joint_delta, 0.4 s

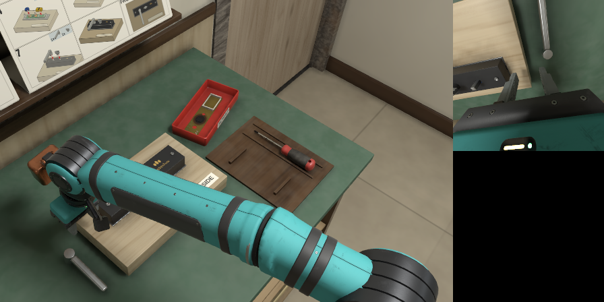R joints -15 14 87 -2 70 10, 807 190 103, 16 1 -99, -9 100 0, 44. Base. Camera 249 427 992, 41 -52 -75, -72 -69 8

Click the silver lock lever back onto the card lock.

R459505530489441545500 B500500500
